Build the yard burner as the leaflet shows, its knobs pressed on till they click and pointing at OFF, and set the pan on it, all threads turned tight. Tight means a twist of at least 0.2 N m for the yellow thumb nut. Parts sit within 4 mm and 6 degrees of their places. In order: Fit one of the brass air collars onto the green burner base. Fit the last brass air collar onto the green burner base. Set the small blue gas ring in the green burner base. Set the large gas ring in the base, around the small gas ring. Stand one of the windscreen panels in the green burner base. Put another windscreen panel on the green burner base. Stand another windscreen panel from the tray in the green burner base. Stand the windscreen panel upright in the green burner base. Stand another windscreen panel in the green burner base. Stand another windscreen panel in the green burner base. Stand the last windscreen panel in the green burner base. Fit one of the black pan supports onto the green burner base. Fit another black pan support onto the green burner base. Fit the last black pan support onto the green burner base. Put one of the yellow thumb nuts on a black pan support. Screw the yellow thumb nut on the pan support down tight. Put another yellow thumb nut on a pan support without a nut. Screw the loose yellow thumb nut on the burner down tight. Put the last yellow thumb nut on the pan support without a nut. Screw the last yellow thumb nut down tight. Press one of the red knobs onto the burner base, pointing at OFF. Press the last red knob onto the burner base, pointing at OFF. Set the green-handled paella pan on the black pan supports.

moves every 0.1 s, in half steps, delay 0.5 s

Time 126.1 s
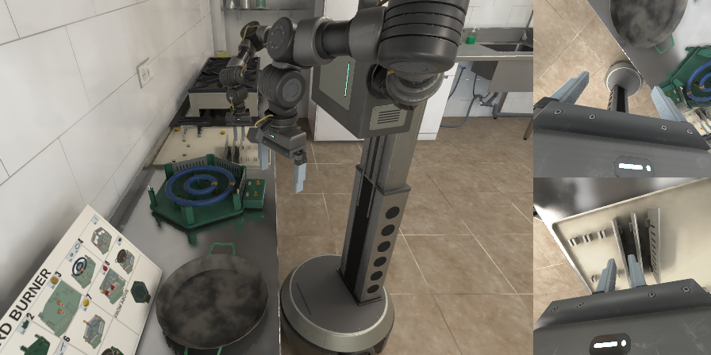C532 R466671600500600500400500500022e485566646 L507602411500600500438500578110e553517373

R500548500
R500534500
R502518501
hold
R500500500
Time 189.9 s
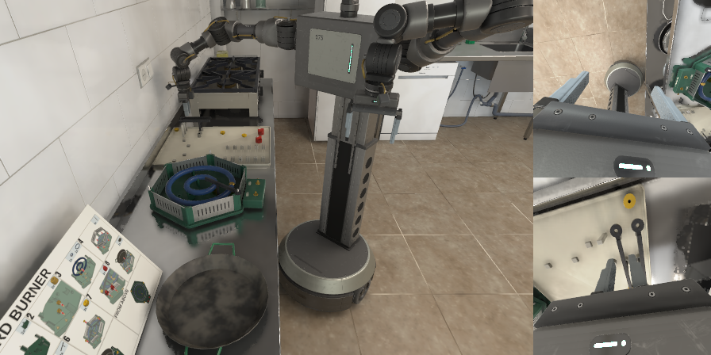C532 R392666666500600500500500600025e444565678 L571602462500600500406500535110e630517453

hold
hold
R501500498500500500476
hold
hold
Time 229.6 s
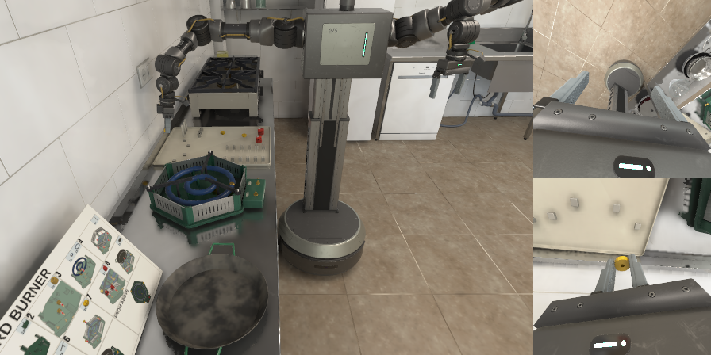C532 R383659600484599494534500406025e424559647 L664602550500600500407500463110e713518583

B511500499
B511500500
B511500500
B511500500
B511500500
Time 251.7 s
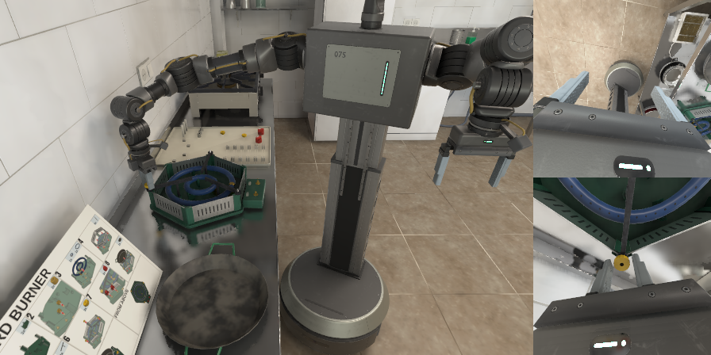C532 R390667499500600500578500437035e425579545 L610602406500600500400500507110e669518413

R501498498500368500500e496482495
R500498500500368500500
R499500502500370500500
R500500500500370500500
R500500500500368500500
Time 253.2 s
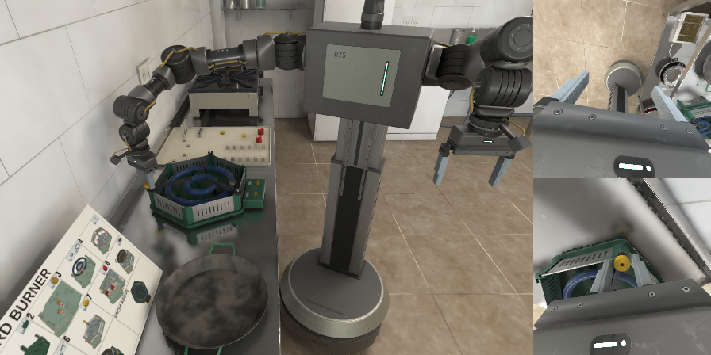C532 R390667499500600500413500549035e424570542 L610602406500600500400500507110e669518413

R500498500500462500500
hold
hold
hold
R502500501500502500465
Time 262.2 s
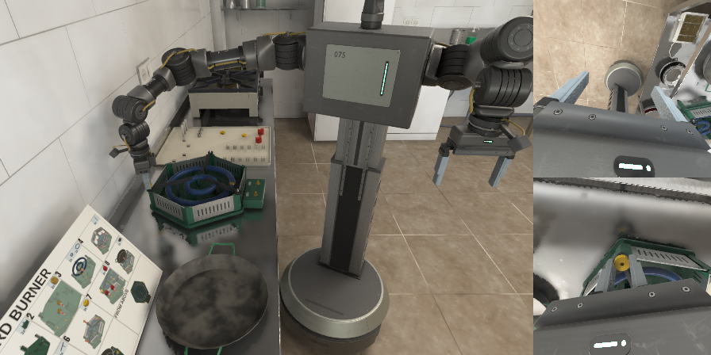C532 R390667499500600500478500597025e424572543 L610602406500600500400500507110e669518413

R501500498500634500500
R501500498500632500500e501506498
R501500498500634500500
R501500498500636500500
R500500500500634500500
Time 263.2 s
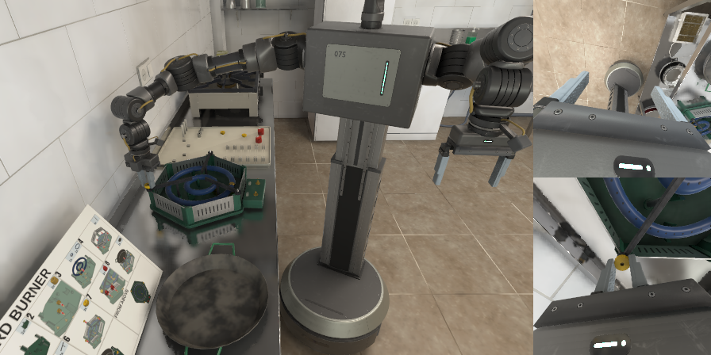C532 R390667499500600500590500457025e425578545 L610602406500600500400500507110e669518413

hold
R500500500500500500510
hold
hold
hold
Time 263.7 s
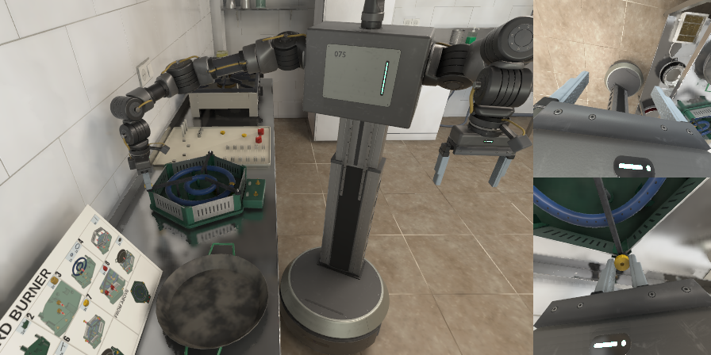C532 R391667499500600500540500408025e425580545 L610602406500600500400500507110e669518413

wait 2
R500500500500472500500
R500498500500426500500
R500498500500386500500
R502498501500370500500
R500500500500368500500e497482498
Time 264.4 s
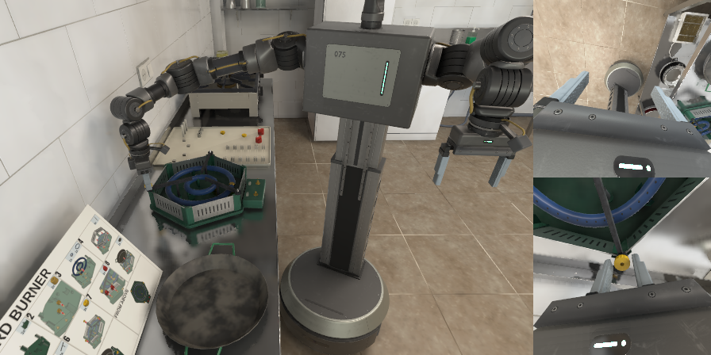C532 R390667499500600500540500408035e425580545 L610602406500600500400500507110e669518413

R500500500500368500500
R500500500500364500500
R501500498500364500500
R500500500500366500500
R500498500500368500500
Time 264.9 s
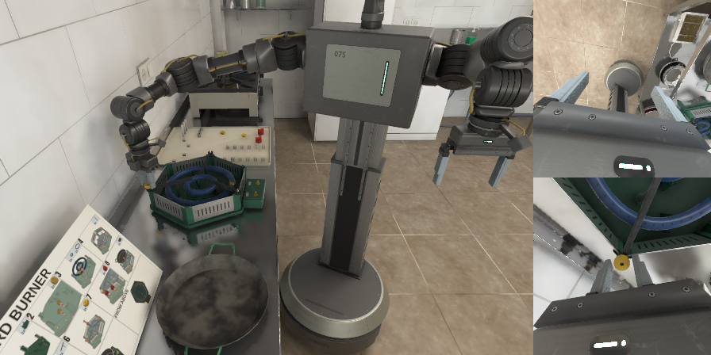C532 R391667499500600500591500459035e425579545 L610602406500600500400500507110e669518413

R502500501500368500500
R500500500500366500500
R500500500500366500500e498484496
R500498500500366500500
R500498500500366500500
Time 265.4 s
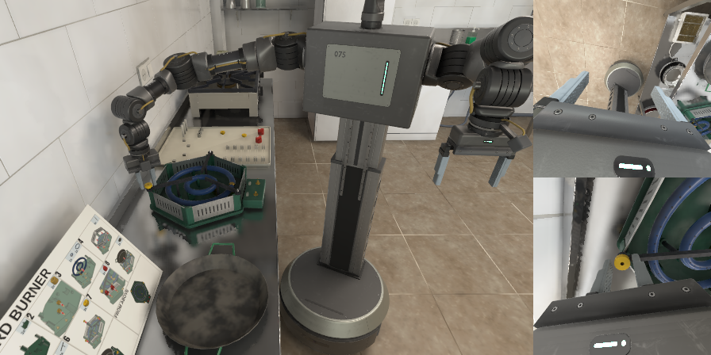C532 R390667499500600500576500565035e424576544 L610602406500600500400500507110e669518413

R500498500500368500500
R500500500498368499500
R500500500498366499500
R500500500500364500500e501480496
R500500500500366500500
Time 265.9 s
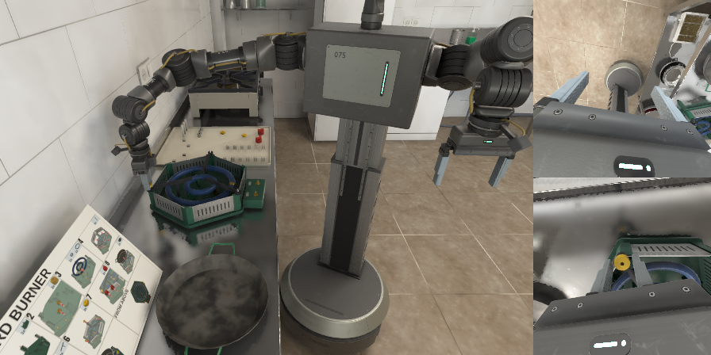C532 R391667499500600500474500597035e424572543 L610602406500600500400500507110e669518413

R500500500500366500500
R502500501500368500500
R500498500500394500500
R500498500500442500500
R500498500498480499500
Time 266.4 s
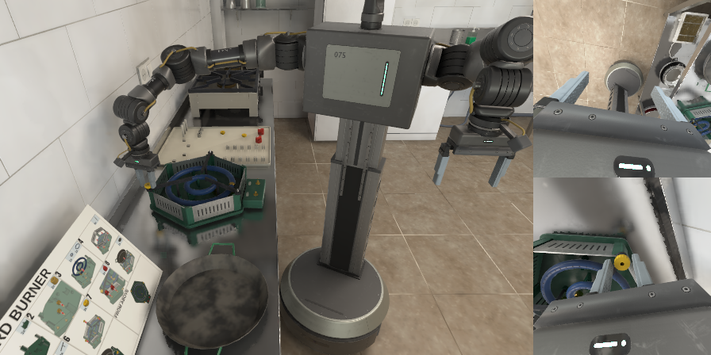C532 R390667499500600500402500519035e423569542 L610602406500600500400500507110e669518413

hold
hold
R500500500500502500465
hold
hold
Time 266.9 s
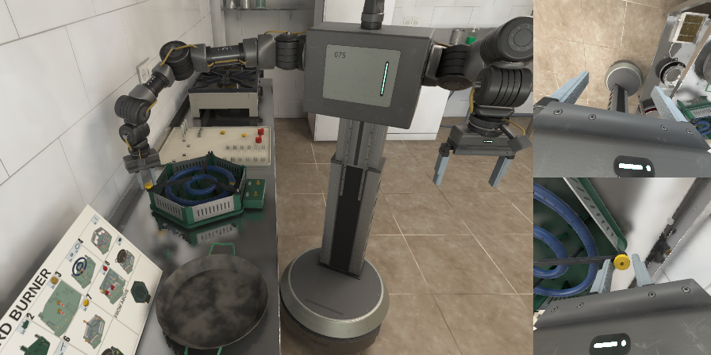C532 R390667499500600500419500441035e423566541 L610602406500600500400500507110e669518413

hold
R500500500500508500500
R500500500502550501500
R500500500502596501500
R500500500500624500500
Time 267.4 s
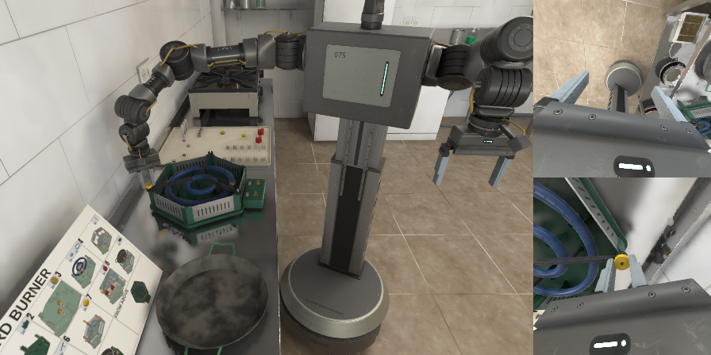C532 R390667499500600500419500441024e423566541 L610602406500600500400500507110e669518413

R500500500499630502500
R500500500499634502500e500512507
R500500500500634500500
R500500500500634500500
R500500500500632500500
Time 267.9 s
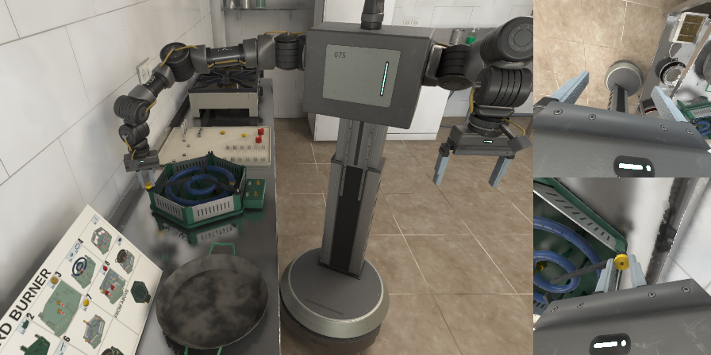C532 R390667499500600501402500479023e423567541 L610602406500600500400500507110e669518413

R500500500500634500500
R500500500500634500500
R500500500500632500500e500506503
R500500500500632500500
R500500500500634500500
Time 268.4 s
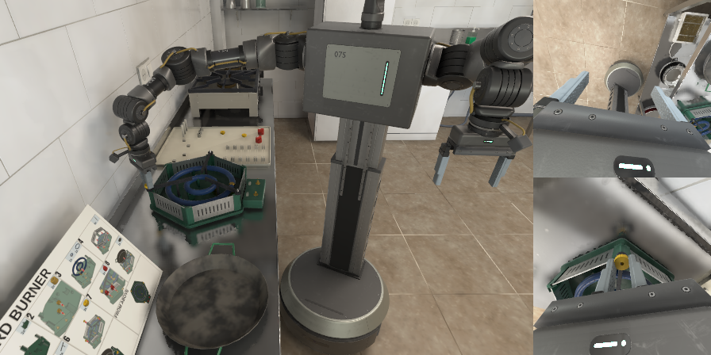C532 R390667499500600500438500579023e424571543 L610602406500600500400500507110e669518413

R500500500500636500500
R500500500500634500500
R500500500500634500500
R500500500500634500500
R502500501500632500500
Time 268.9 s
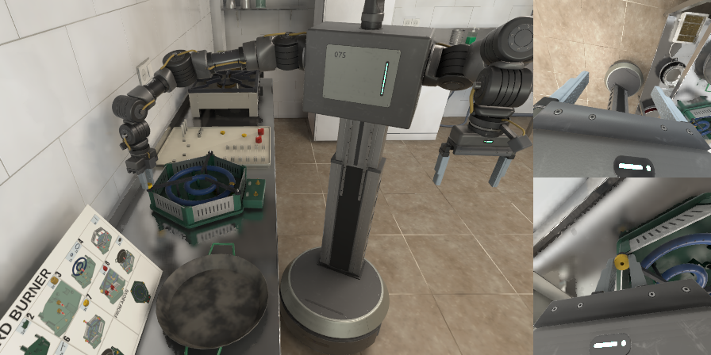C532 R390667499500600499543501590023e424573544 L610602406500600500400500507110e669518413

R502500501500634500500
R502500501500632500500
R502500501500634500500e501506498
R502500501500624500500
R502500501500584500500
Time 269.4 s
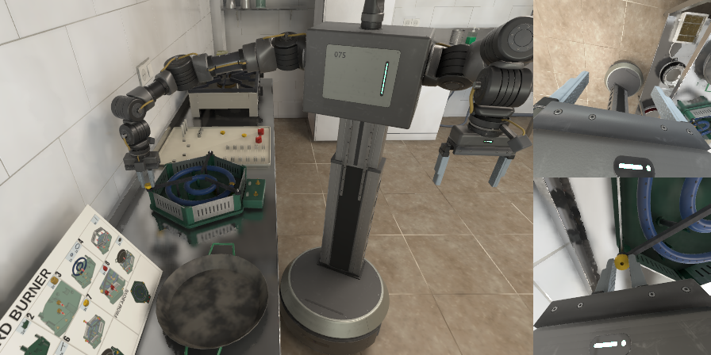C532 R390667499500600500600500499023e424577545 L610602406500600500400500507110e669518413

hold
hold
hold
R502500501498500499512
hold
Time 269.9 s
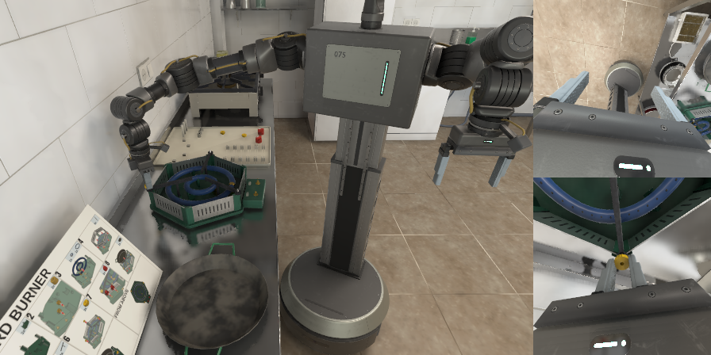C532 R390667499499600500547501412023e425580545 L610602406500600500400500507110e669518413

R500500500
hold
R500500500500492500500
R500500500500450500500
R500498500500404500500
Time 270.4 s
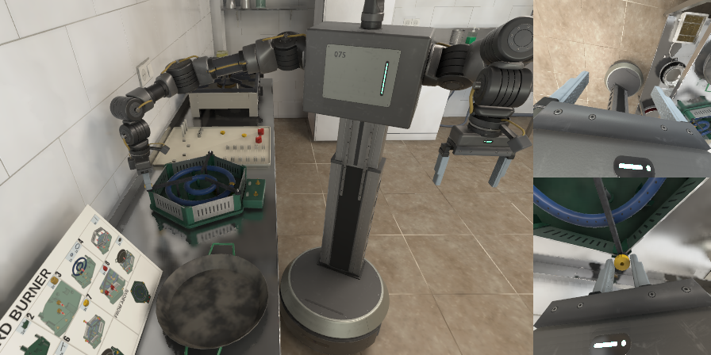C532 R391667499500600500540500408035e425580545 L610602406500600500400500507110e669518413

R501498498500374500500
R501498498500368500500
R500500500500366500500
R500500500500366500500
R500500500500366500500e497482498
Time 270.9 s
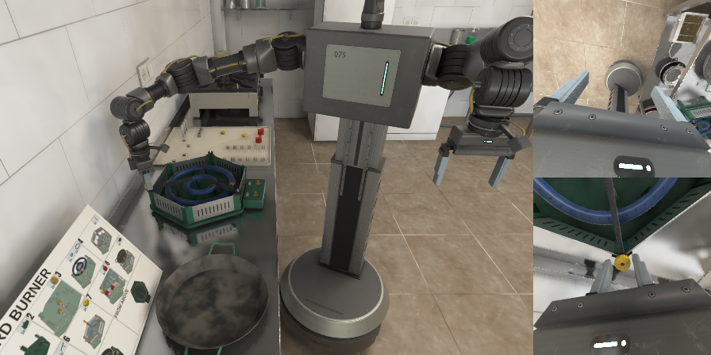C532 R390667499500600500557500418035e425580545 L610602406500600500400500507110e669518413

R500498500500366500500
R500498500500366500500
R500500500500366500500
R500500500500366500500
R500500500500366500500
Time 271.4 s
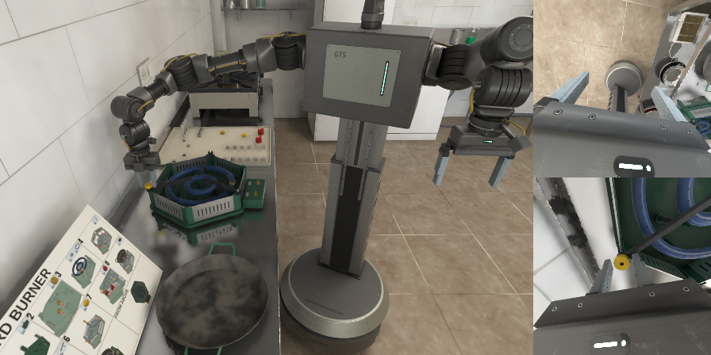C532 R391667499500600500599500514035e425578544 L610602406500600500400500507110e669518413

R500500500500366500500
R500500500500368500500
R501498498498366499500e500480497
R500498500500366500500
R500498500500366500500
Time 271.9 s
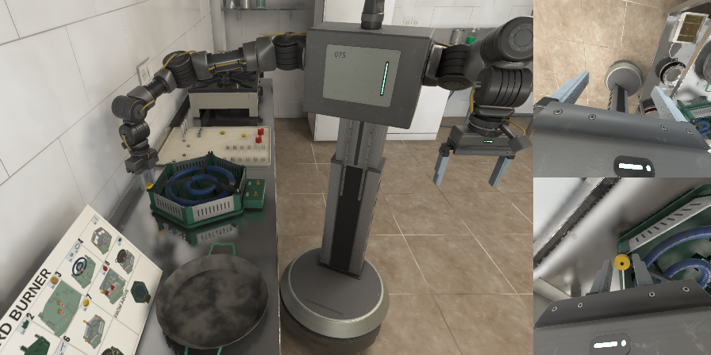C532 R390667499500600500530500595035e424574544 L610602406500600500400500507110e669518413

R500500500500368500500
R502500501500366500500
R500500500500366500500
R499500502500366500500
R500500500500374500500
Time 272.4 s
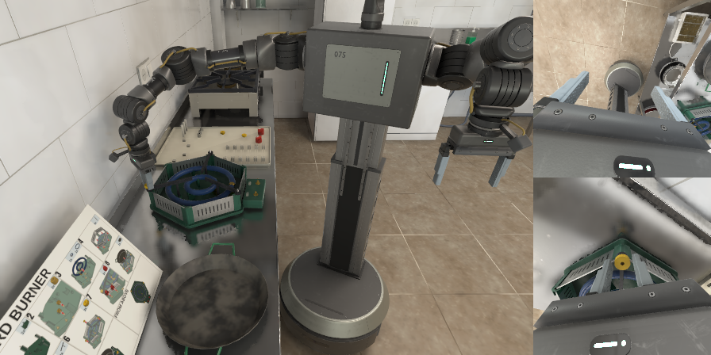C532 R390667499500600500427500568035e424570543 L610602406500600500400500507110e669518413

R502500501500416500500
hold
hold
hold
R500498500500500500465
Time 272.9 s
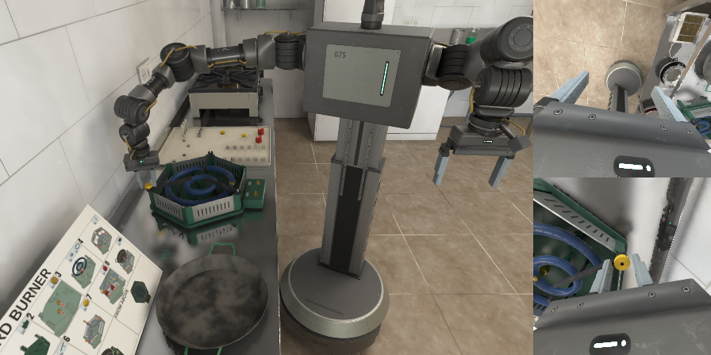C532 R390667499500600500407500464035e423568541 L610602406500600500400500507110e669518413

hold
hold
R500500500
R500500500500508500500
R500500500500548500500
R500500500500594500500e498506499
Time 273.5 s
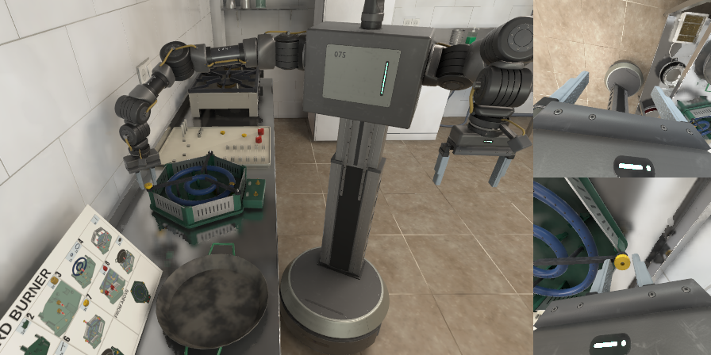C532 R391667499500600500419500441035e423567541 L610602406500600500400500507110e669518413

R500500500500624500500
R500500500500628500500
R500500500500630500500
R502500501500630500500
R502500501500630500500
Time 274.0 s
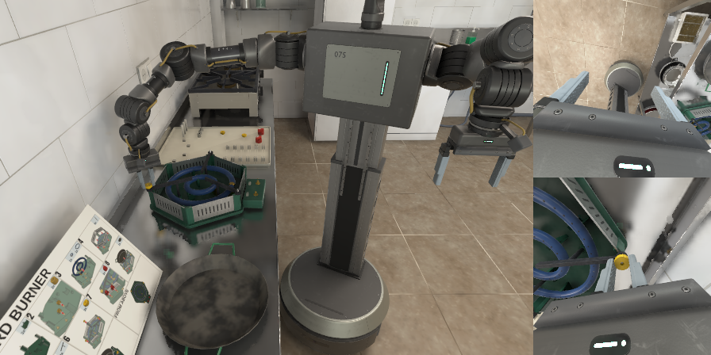C532 R391667499500600500413500450024e423567541 L610602406500600500400500507110e669518413

R502500501500632500500
R502500501500630500500
R502500501500630500500
R500500500500630500500e500508500
R501500498500630500500
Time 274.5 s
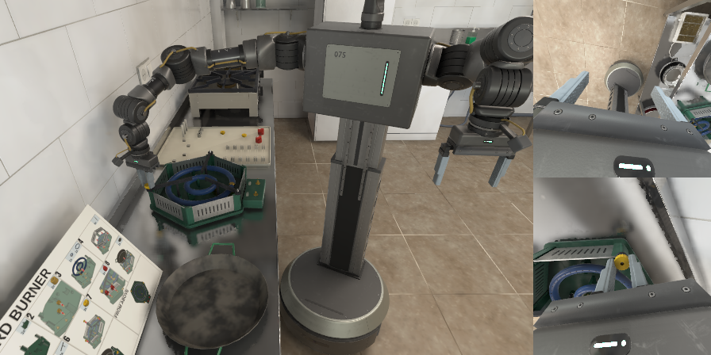C532 R390667499500600500414500551024e424570542 L610602406500600500400500507110e669518413

R501500498500630500500
R501500498500630500500
R501500498500630500500
R501500498500630500500
R500500500500630500500
